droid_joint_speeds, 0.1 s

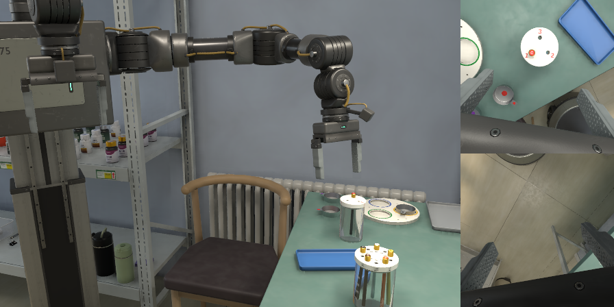R joints 127 -5 -105 93 -69 36 -171, 456 34 1188, 0 0 -100, 0 100 0, 110. L joints 95 71 -97 73 -76 4 96, 512 630 1009, 21 -3 -98, 5 -100 5, 110. Torso joints 802. Camera 1279 -42 1349, -86 42 -28, 45 89 -2

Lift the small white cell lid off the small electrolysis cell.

[0.02, 0.00, 0.01, 0.00, -0.01, 0.02, 0.00, 0.00, 0.30, -0.10, -0.35, 0.02, 0.07, 0.02, 0.04, 0.00, -0.008]
